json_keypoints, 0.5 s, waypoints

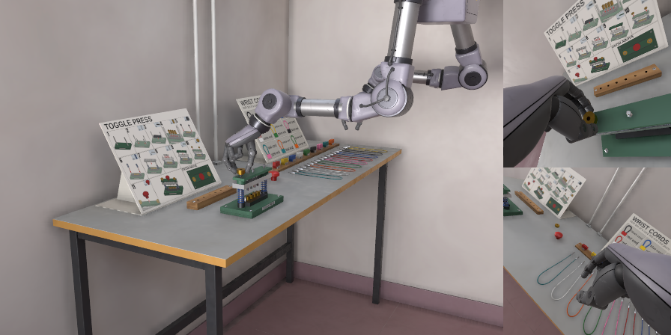R 352 -299 182, -4 13 -99, 96 26 0, 13, tips 15 27 125, 22 67 126, 5 43 74, -11 40 66, -27 38 59. L 466 345 137, 0 -1 -100, -94 -33 0, 20, tips 15 -26 125, 22 -61 125, 5 -60 125, -12 -43 55, -28 -40 51. Base. Camera -315 1648 496, 48 -85 -23, -87 -49 0
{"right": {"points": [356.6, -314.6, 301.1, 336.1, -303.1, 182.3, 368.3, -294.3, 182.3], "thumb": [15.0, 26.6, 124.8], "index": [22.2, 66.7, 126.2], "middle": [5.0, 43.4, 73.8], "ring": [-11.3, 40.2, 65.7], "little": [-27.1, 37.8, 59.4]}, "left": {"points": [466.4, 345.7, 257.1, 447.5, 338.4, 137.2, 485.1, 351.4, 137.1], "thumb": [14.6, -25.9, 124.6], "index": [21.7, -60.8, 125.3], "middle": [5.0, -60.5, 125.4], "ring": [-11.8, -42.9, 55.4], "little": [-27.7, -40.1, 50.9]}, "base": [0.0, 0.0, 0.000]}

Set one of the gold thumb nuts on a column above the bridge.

{"right": {"points": [356.6, -314.7, 301.2, 336.1, -303.2, 182.3, 368.3, -294.4, 182.3], "thumb": [14.9, 26.7, 124.8], "index": [22.5, 66.7, 126.2], "middle": [5.0, 43.4, 73.9], "ring": [-11.5, 40.2, 65.8], "little": [-27.3, 37.7, 58.9]}, "left": {"points": [466.7, 344.7, 250.8, 455.1, 340.0, 130.8, 478.4, 348.0, 130.8], "thumb": [16.4, -44.4, 119.5], "index": [21.6, -55.6, 123.3], "middle": [5.0, -48.5, 120.1], "ring": [-11.6, -42.5, 55.8], "little": [-27.5, -40.2, 50.9]}}
